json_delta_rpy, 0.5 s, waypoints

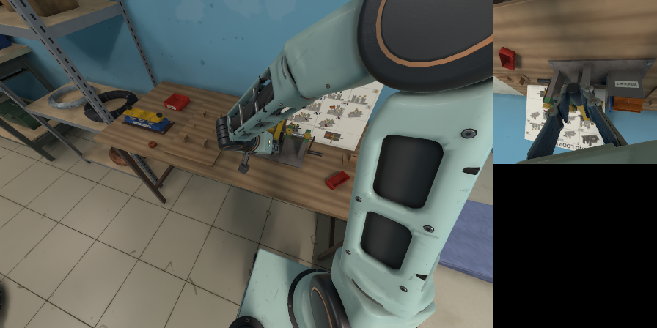R 437 227 142, 62 -26 -74, -1 94 -34, 21. Base. Camera -11 161 641, 56 21 -80, 34 -94 0

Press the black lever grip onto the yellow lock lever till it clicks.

{"arm": {"position": {"x": 13.2, "y": -0.2, "z": 1.0}, "rotation": {"roll": 0.0, "pitch": -0.1, "yaw": 0.0}, "grip": 0.00}, "base": {"forward": 0.2, "left": 0.0, "turn_left": 0.0}}
